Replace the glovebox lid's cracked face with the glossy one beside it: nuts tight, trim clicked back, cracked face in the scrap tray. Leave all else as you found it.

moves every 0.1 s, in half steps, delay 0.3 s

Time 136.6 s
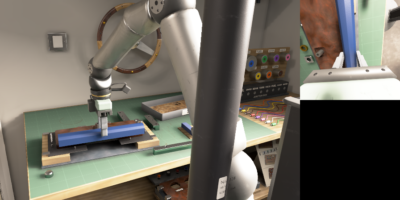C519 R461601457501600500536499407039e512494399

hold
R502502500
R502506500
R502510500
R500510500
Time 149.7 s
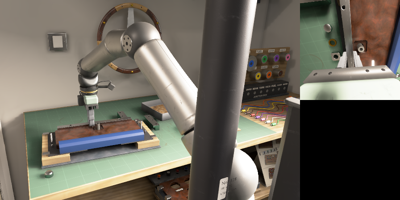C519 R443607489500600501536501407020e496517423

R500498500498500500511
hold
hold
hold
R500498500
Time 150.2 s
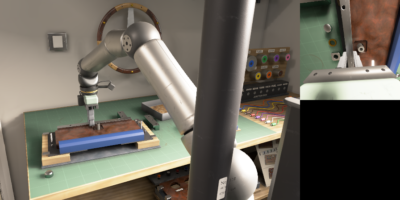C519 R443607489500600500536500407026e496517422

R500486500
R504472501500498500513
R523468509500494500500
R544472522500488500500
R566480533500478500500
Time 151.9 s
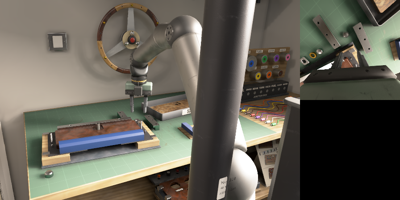C519 R493602513500600500600500501044e526513434

R511522505500484498500
R504512501500494500500
R500504500500498500500
hold
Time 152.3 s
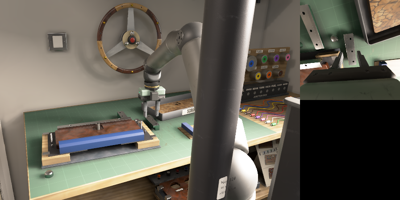C519 R505610518500600500594500534044e533517440

hold
R500506500
R500512500
R500518500
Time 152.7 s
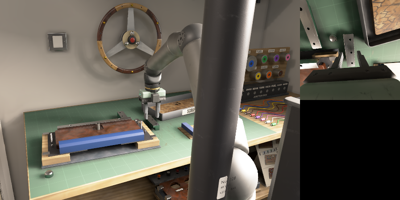C519 R505612519500600500593500537044e534518440

R500518500
R500512500
R500508500
hold
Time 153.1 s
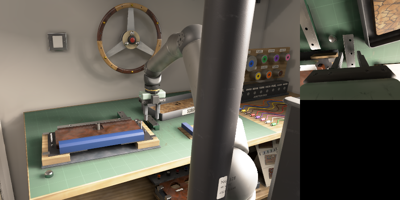C519 R505614519500600500593500537044e534518441

hold
R500500500500500500460
R500500500500500500460
R500500500500500500468
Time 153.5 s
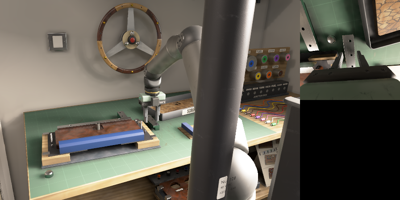C519 R505616519500600500593500537044e534519442

hold
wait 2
R498484498
R499466496
R493442486
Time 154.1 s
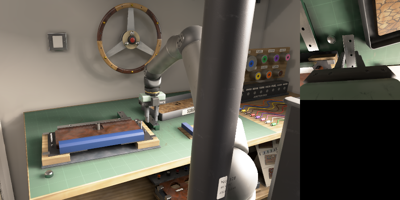C519 R505616519500600500593500537030e534519442

R488426473
R477426448
R471440430
R465460418
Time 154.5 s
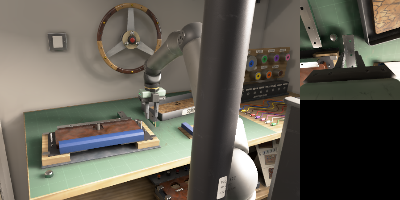C519 R505609517500600500593500537030e534516439

R463478418
R468494431
R479506448
R490512471
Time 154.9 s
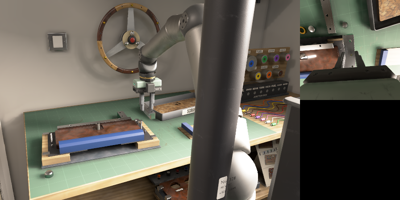C519 R499596503500600500593500537030e533504426

R494512488
hold
hold
R500500500
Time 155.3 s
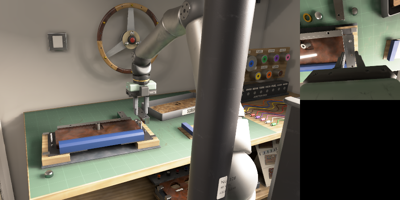C519 R494596491500600500593500537030e532499419

hold
hold
hold
R502504500
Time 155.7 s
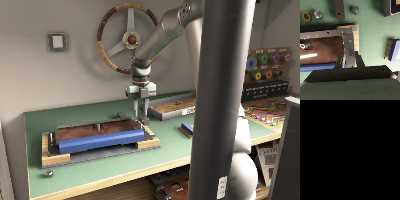C519 R493597491500600500593500537030e532499419

R502510500
R502518500
R500524500
R500528500
R500528500
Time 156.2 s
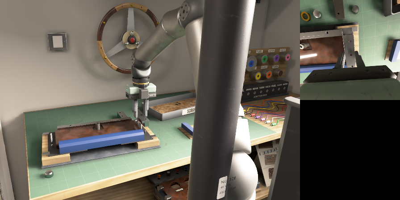C519 R494599491500600500593500537030e531499419

R500524500
R500518500
R500512500
R500506500
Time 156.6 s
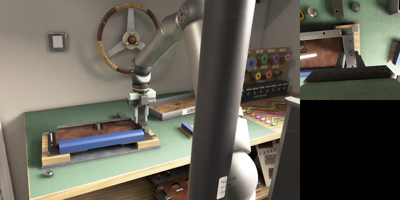C519 R493605491500600500593500537030e531501422

hold
hold
R500500500
hold
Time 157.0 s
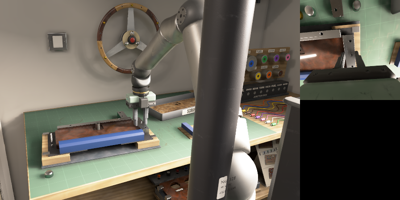C519 R494608491500600500593500537030e530502423

R500500500500500500514
hold
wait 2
R500498500
R500484500
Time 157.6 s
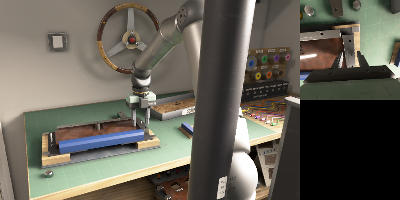C519 R494608491500600500593500537044e530502423

R499470504500496500495
R496468526500476500500
R492476552500452500500
R488490579500432500500
R485502595500418500500
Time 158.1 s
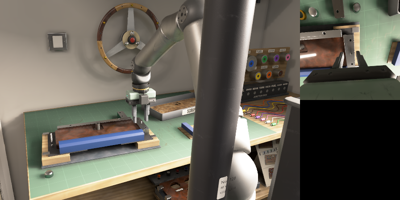C519 R493603492500600500592500540039e531501422

R485520601500412500500
R485532595502410500500
R489542577502410500500
R492548554502414500500
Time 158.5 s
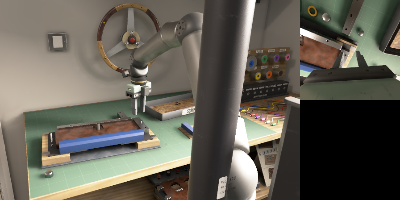C519 R491602510500600500557500582039e532510433

R496540528502426500500e509548533
R498526510502442500500
R500512502502468500500
hold
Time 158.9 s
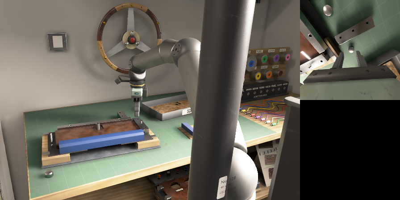C519 R488611525500600500495500600039e531528448

hold
R500500500
R500502500
R500510500
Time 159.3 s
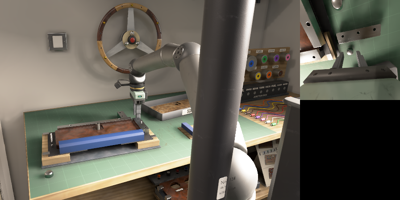C519 R488613525500600500474500597039e532532450

R500518500
R500524500
R500524500
R500520500
R500512500
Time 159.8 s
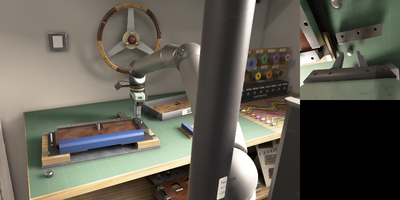C519 R488616526500600500475500597039e532532450

hold
hold
R500500500500500500461
hold
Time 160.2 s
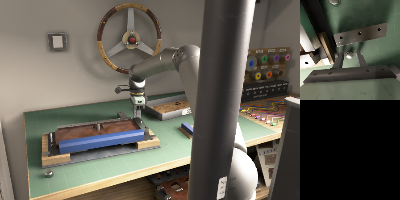C519 R488620526500600500475500597039e532534451

hold
hold
hold
hold
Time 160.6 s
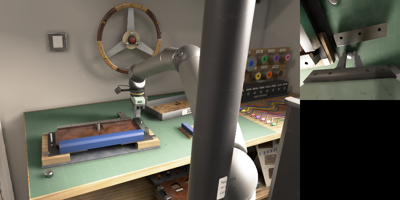C519 R488620525500600500475500597022e532534451

R500486500500482500500
R500470498500460500500
R503450488500442500500
R505436477500432500500
R508432455500428500500
R513442435500426498500
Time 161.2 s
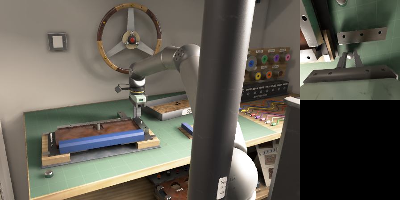C519 R488617525500600500461500592022e533533451

R513454423500424500500
R515468415498424500500
R517484416498426500500e549454456
R514494419498428500500e548464462
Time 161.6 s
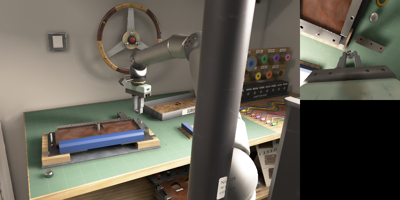C519 R490603516500600501419500558022e540521444

R510504437498436500500
R508510457500448500500
R505514477500470500500
R502512490
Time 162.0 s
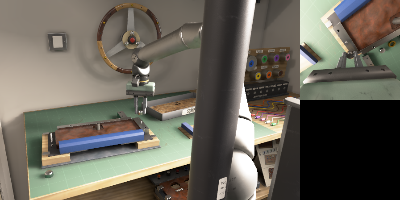C519 R493599498500600500400500505022e551510434

hold
R500502500
hold
hold
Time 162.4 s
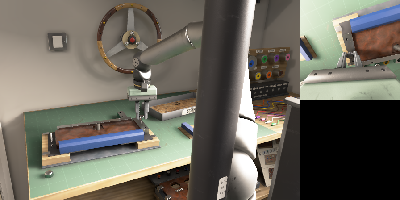C519 R495601491500600500402500480022e554509432

R500504500
R500510500
R500512500
R500512500
R500510500
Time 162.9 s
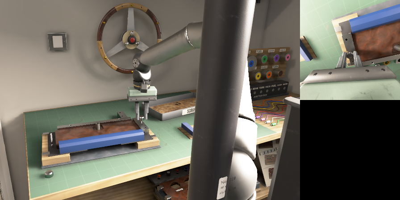C519 R495602491500600500402500480022e554509432

R500508502500508502500
R500504502500548500500
R500502502500594500500
R500502502500614500500
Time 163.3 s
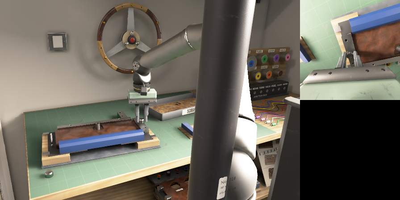C519 R494604491500600500402500480022e554510433

R502502502500616500500
R502502502500618500500
R502502502500618500500
R502502502500618500500
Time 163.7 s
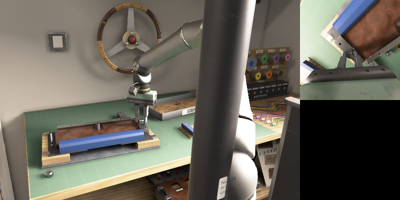C519 R494605491500600500407500538022e549507430

R502502502500618500500
R502502500498618500500e474494490
R502500500498618500500
R502500500500618500500
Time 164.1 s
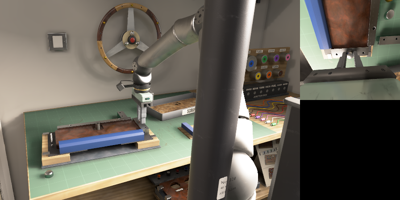C519 R494605491500600500472500596022e541503426

R502500500500618500500
R502500500498616500500
R502500500498616500500
R502500500500618500500
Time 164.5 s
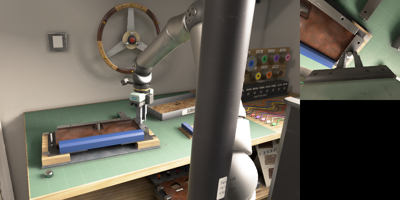C519 R494605491500600500558500582022e535502423

R500500500500618500500
R500500500500616500500
R500500500500616500500
R500500500500618500500e481500494
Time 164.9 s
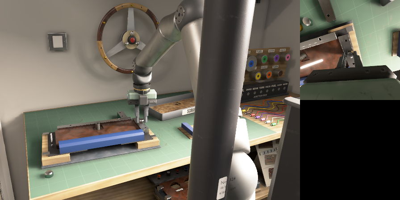C519 R494605491500600500600500506022e528501420

R500500500500616500500
R500500500500616500500
R500500500500618500500
R500500502500618500500
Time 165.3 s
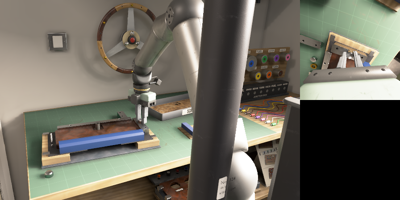C519 R495605491500600500567500426022e523500418

R500500502500608500500
R500500502500566500500
R500500502500522500500
hold
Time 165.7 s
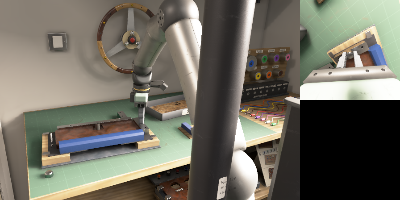C519 R495605491500600500484500401022e517501416

hold
R500500502500498500510
R500500502500488500500
R500500502500446500500
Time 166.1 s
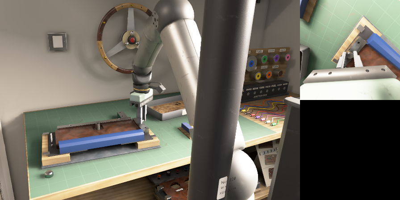C519 R495605491500600500455500411022e515501415

R500500500500404500500
R502498500500386502500
R500500498500382502500
R500500500500382500500
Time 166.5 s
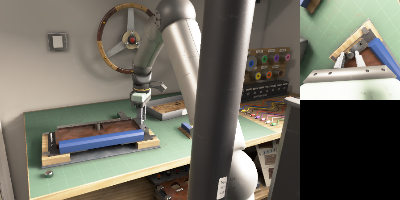C519 R494605491500600500482500402032e516501416

R500500500500382500500
R500500500500384500500
R500500500500384500500
R500500500500382500500
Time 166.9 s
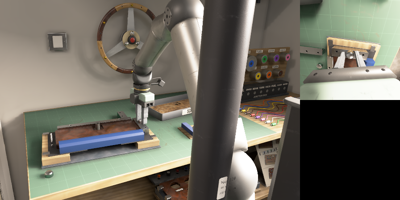C519 R495605491500600500566500425032e522501418

R500500500500382500500e534502514
R500500500500384500500
R500500500500384500500
R500500500500384500500
